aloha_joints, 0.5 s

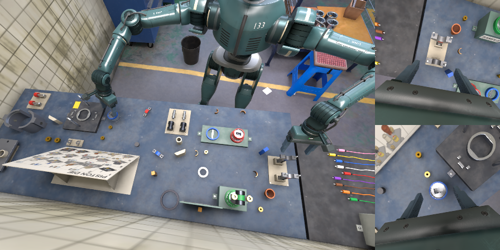R joints 91 61 -108 62 92 -56 17, 571 -538 915, 32 -10 -94, -26 -96 2, 76. L joints 118 71 -122 111 80 -71 56, 476 372 1002, 32 9 -94, 26 -96 -1, 86. Torso joints 416. Base. Camera 814 56 1697, -37 -19 -91, -38 92 -4
[2.055, 1.231, -2.122, 1.931, 1.397, -1.237, 0.981, 0.78, 1.582, 1.072, -1.886, 1.078, 1.606, -0.983, 0.297, 0.69, 0.416, 0.000, 0.000, 0.000]

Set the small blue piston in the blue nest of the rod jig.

[2.055, 1.231, -2.122, 1.931, 1.397, -1.237, 0.981, 0.78, 1.550, 1.063, -1.883, 1.065, 1.608, -0.954, 0.295, 0.69, 0.416, 0.000, 0.000, 0.000]
